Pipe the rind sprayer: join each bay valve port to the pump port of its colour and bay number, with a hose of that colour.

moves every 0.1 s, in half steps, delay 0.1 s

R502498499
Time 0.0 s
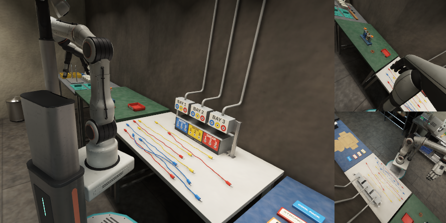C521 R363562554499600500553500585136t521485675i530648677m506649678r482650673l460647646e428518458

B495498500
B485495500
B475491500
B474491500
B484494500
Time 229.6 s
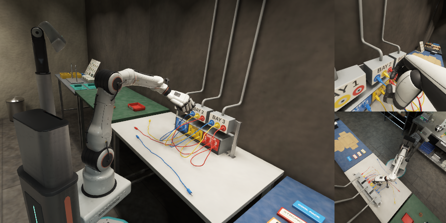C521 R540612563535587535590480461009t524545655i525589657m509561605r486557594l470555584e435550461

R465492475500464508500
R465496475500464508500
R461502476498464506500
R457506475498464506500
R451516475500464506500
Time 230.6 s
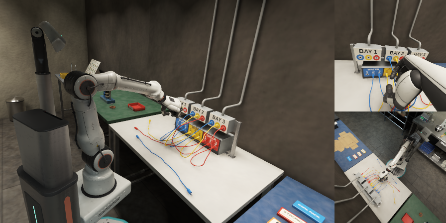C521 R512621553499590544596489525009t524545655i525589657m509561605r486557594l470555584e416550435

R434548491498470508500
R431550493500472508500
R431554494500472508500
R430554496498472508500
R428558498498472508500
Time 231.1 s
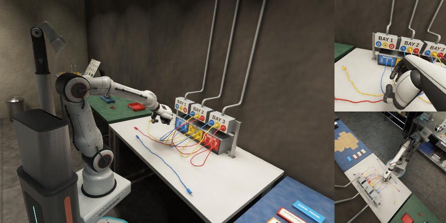C521 R493635551484590541587494549009t524545655i525589657m509561605r486557594l470555584e412552431

R427560500500472506500
R427562502500472506500
R430560503500472508500
R438560505500472508500
R446560507500474508500
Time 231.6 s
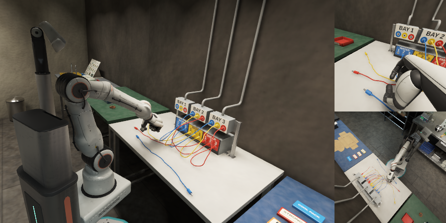C521 R474652551471589534572497569009t524545655i525589657m509561605r486557594l470555584e414551432

R457552511500478506500
R466546509500480506500
R479536508501484504500
R488526507501488504500
R494514505
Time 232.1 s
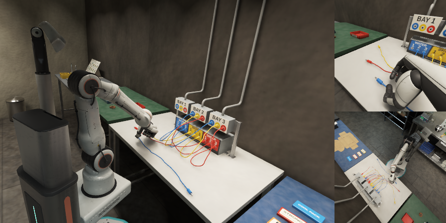C521 R467663553463588528560500580009t524545655i525589657m509561605r486557594l470555584e421549441

hold
R498500499500500500500
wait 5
R500500500
hold
hold
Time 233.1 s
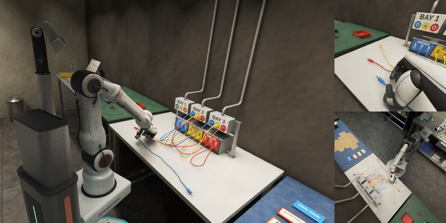C521 R466664553462588528559500581009t524545655i525589657m509561605r486557594l470555584e422549442

hold
R487514509
R479530517500498500500
R482536513
R492530506t500502500i500497500
R498522501t500504500i501494500
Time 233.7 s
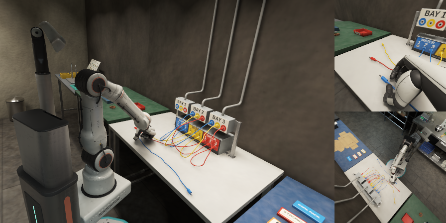C521 R463670556462588527558500581009t524545655i525589657m509561605r486557594l470555584e426549446

R498516499
R499510498t500503500i500495500
R499508498i500495500
Rt499502500
Rt499503501i500496501
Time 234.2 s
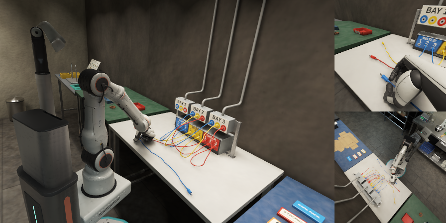C521 R463672556462588528558500581000t525550654i526580656m509561605r486557594l470555584e427549448

Rt499503501i500496501
Rt499504501i500496501
Rt499504500i501495500
Rt499504500i500501500
R499498498t499504500i500501500
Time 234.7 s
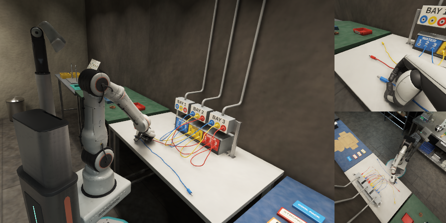C521 R463672556462588528558500581000t525553655i527576657m509561605r486557594l470555584e427549447

R498484499
R503466503t499504500
R507456504t500505499
R515454506t500505499
R516458509t500501499
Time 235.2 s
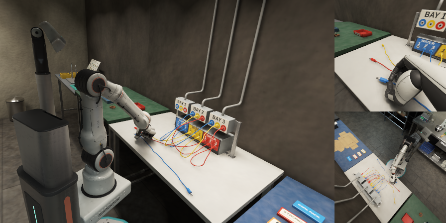C521 R463665557462588527558500581000t525557655i526579658m509562606r486557594l470555584e423549443

R513476506t500504497i501494497m500500498r500500498l500500499
Rm500500496r500500496l500501497
Rm500499495r500500496l501501496
Rm500500495r500500496l501501496
R502496501500502500500m500500496r500501496l501501497
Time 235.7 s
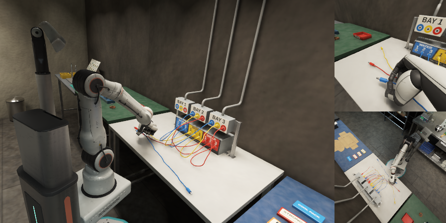C521 R466661558462588527558500581000t525557655i526578657m509561601r486557590l470556581e423549443

R511486505500506500500m500501497
R520472510501510498500m500500499
R532458511501516496500m500500501r499501500l500499501
R542448512501520496500r499500501
R552442515499522496500
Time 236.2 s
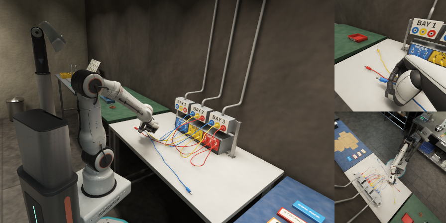C521 R471654561466589531566499575000t525557655i526578657m509562598r486558587l470557579e421549440

R554442514499522496500m500500501r500500501l501500501
R556440516501520496500
R556442516501522496500m500500501r500500501
R557444519499522496500m500500501l500500501
R552448521499522496500r500500501
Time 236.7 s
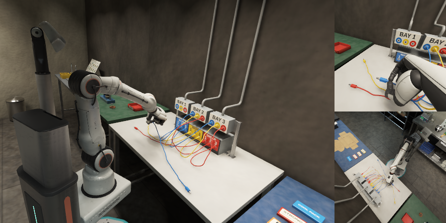C521 R486638565475589538580497560000t525557655i526578657m509562600r486558589l470556580e421549440

R550452523500522494500m500500501
R547458524500522494500
R542464527500522494500
R537470530501524496500
R534476533501524496500
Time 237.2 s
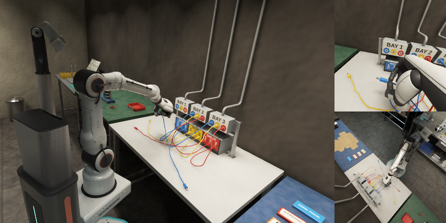C521 R500626572487590542590494542000t525557655i526578657m509561600r486558589l469556581e425549445

R530482534500524494500
R527488535500526494500
R524494538500528494500
R524504540500532494500
R519512541502536494500
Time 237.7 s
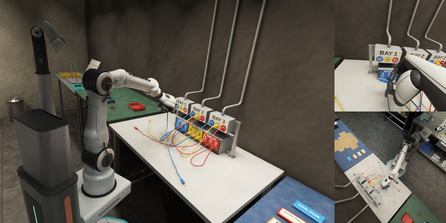C521 R509622582500590543598490519000t525557655i526578657m509561600r486558589l469556581e431549456

R515522540502536492500
R511532534500536492500
R509540528500536492500
R508544523502536492500
R507548519502536494500
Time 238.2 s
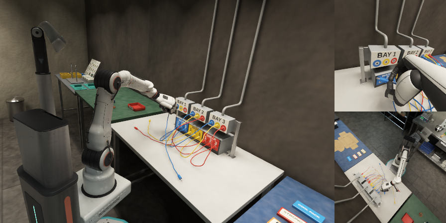C521 R514630591520589541598485485000t525557655i526578657m509561600r486558589l469556581e436553474

R505552512500536494500
R504554507500536494500
R505556504500536494500
R507556498500536494500
R507556496502536494500
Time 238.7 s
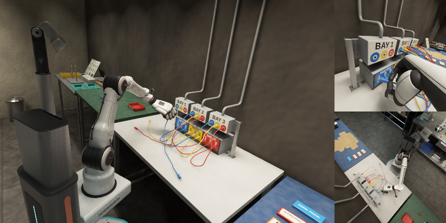C521 R517645594538587531586480453000t525557655i526578657m509561600r486558589l469556581e438563494

R510554495502536494500
R512550495500534494500
R511542497500532494500
R509534498501528496500
R508524500501522496500
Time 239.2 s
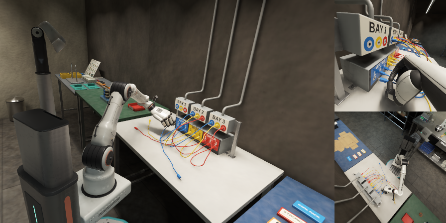C521 R520658593550585518565476428000t525557655i526578657m509561600r486558589l469556581e441576510

R508516500501516498500
R504508499
R502500499500502500500
R501498498
hold
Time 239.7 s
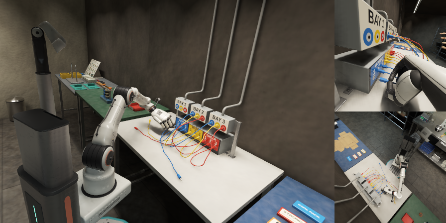C521 R521661593553584513557476422000t525557655i526578657m509561600r486558589l469556581e443581514

hold
hold
R501496496
hold
hold
hold
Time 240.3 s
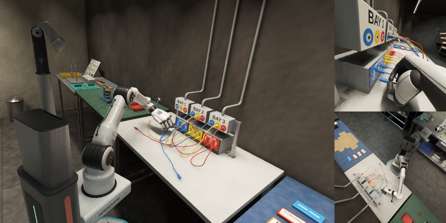C521 R521661593553584513557476422000t525557655i526578657m509561600r486558589l469556581e443581514

R504498501
R507496506
R510496509
R510498507
R507498504
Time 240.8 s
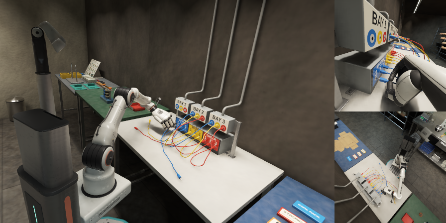C521 R523661595553584513557476422000t525557655i526578657m509561600r486558589l469556581e444583515

hold
R501498498
hold
hold
R506498502
R511498505
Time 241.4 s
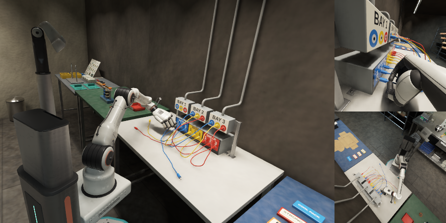C521 R524661595553584513557476422000t524557655i526578657m509561600r486558589l469556581e444583516

R516498511
R519496514
R524496517
R525498515
R523496515
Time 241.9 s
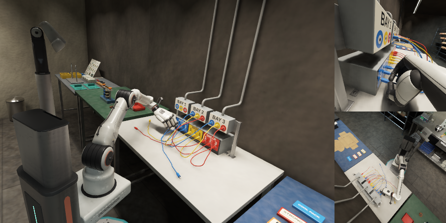C521 R527661598553584512557476421000t522558654i526579657m509562601r486558589l469556581e446587518

Rt502506498i501493497m500500499r500500499l501500499
Rt503506498i502492497
hold
Rt503506497i502491496m500500499r500501499
R511496505t502503498i501495497m500500501r500500501l500500501
R508496502t502496500i500501499m500500503r500500503l500500502
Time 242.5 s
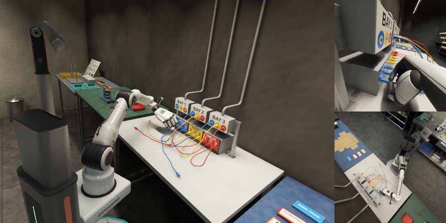C521 R527661598553584512557476421000t523558654i526579657m509562599r486558588l470556580e446587518

R504496499t502491501i499506500m500499505l500500502
R499492496500500500500t501490501m499500503r500500503l500500503
R493476490500508500500t501492501i499506501m499501503r500500503
R483456479502516501500t500497500r500499502l501499502
R473438463504522501500i500501500
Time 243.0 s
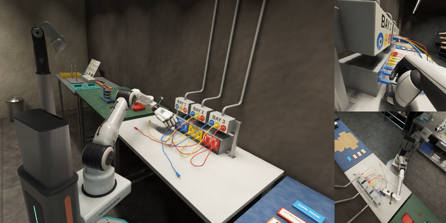C521 R526658597554584511554476419005t525548654i525585657m509562605r486558593l469556584e445585517

R467430449504528499500t500501500
R467434434504534499500i500499500
R469440420504536499500
R474450409506536500500
R480460403504538501500
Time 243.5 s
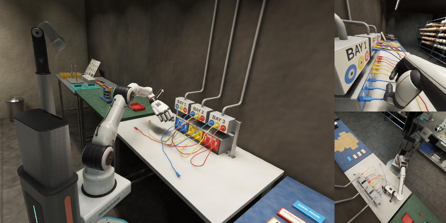C521 R517641580556583501530481406004t525548654i526586657m509562605r486557594l470555585e443576509

R486470396504540501500
R493480396504538501500
R498490393504538501500
R501496390504538501500
R505502389502538501500
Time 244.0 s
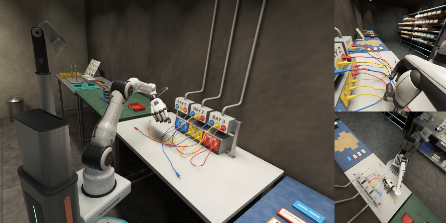C521 R514635552553584487497487401004t525548654i526585657m509562605r486557594l470555585e444565496

R508508392502536501500
R511514391504536501500
R513516391504536501500
R515518392504536501500
R516522394504536501500
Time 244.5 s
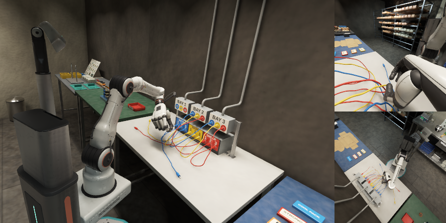C521 R517638523547585476466492406004t525548654i526585657m509562605r486557594l470555585e447559483

R516526394504536501500
R516528396504534501500
R515530398504534499500
R515536398504536499500
R516542403504536501500
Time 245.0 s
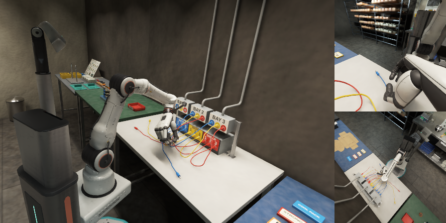C521 R521646495538586466438497422004t525548654i525585657m509562605r486557594l470555585e451556473

R516548409504536501500
R512552429504532501500
R508552444504528501500
R506544464504522499500
R504536478504516499500
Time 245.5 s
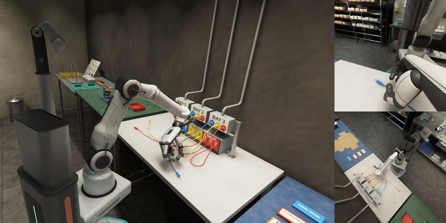C521 R524660474526588460417499444004t525548654i526585657m509562605r486557594l470555585e459558470

R501518490
R499506496500502500500
hold
R500498500
R501500498
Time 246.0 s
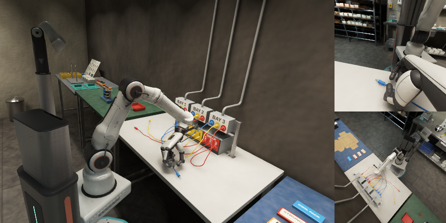C521 R524664473524588459414500449004t525548654i526585657m509562605r486557594l470555585e461559470

R504516493
R508532486
R506534487502498501500
R502528492t500502500i500497500
R499522496t500504500i500495500
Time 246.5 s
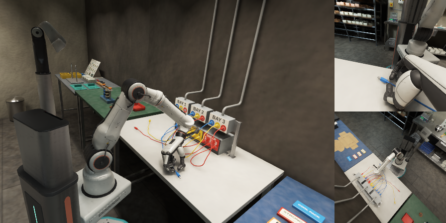C521 R526671470524588460415500448004t525549654i526585657m509562605r486557594l470555585e464561471

R499516496t500504500
R499508498500500500500t499503501i501495500
R499508498t499502501i500496501
Rt499502501i500496501
Rt499502501i500495501
